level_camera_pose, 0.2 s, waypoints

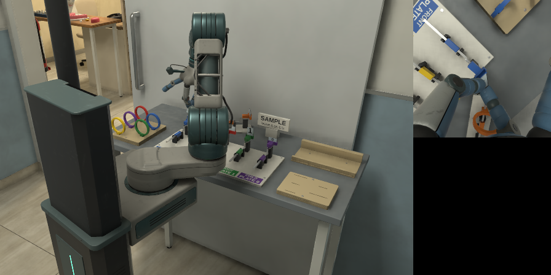R -58 546 1361, -15 98 9, 51 0 86, 0, tips 0 -6 157, 125 0 137, 0 8 157, -125 0 137. Base. Camera 682, 0 45 89, 100 -1 0
R486637590485598509551500586000t500500500i500500500m500500500r500500500 B500500500

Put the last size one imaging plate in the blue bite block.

R485638590486598511552497585000t500521486i501500499m500466472r499500499
